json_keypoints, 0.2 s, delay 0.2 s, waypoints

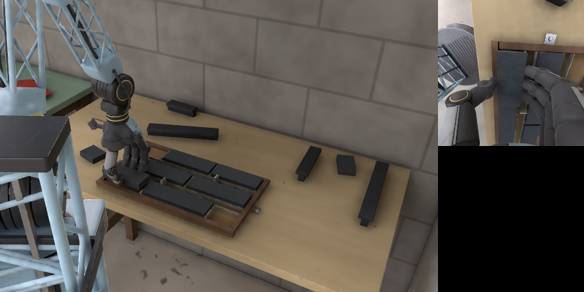R 438 -115 59, 4 -2 -100, 89 -46 5, 49, tips 0 -38 176, 30 35 178, 0 34 178, -30 34 178. Base. Camera -620 -352 836, 84 -3 -54, -2 -100 2
{"arm": {"points": [433.7, -112.3, 179.1, 407.9, -99.0, 57.7, 468.9, -130.9, 60.8], "thumb": [0.0, -37.8, 175.8], "index": [30.3, 34.6, 178.4], "middle": [0.0, 34.4, 178.3], "ring": [-30.3, 34.3, 178.1]}, "base": [0.0, 0.0, 0.000]}

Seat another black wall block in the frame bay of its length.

{"arm": {"points": [434.4, -112.7, 166.6, 414.9, -102.5, 45.5, 463.5, -127.7, 48.0], "thumb": [0.0, -13.6, 168.5], "index": [30.3, 20.0, 175.2], "middle": [0.0, 19.8, 175.1], "ring": [-30.3, 20.6, 175.1]}}
